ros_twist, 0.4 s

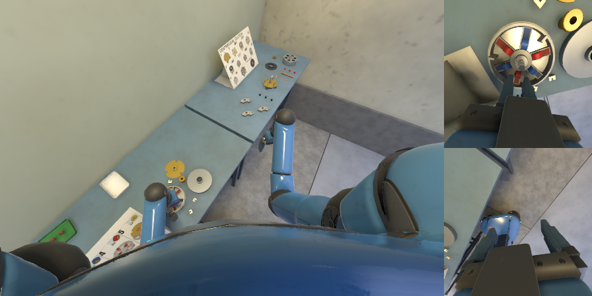R 475 -324 179, 0 0 -100, 0 -100 0, 94. L 294 197 79, 0 0 -100, 28 -96 0, 21. Base. Camera 97 -11 895, 50 -8 -86, -17 -99 0

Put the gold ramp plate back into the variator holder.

right_twist: {linear: {x: 0.000, y: 0.000, z: 0.000}, angular: {x: 0.00, y: 0.00, z: 0.00}}
right_gripper: {position: 0.094}
left_twist: {linear: {x: 0.131, y: 0.003, z: 0.090}, angular: {x: 0.00, y: 0.01, z: 0.08}}
left_gripper: {position: 0.039}
cmd_vel: {linear: {x: 0.000, y: 0.000}, angular: {z: 0.000}}
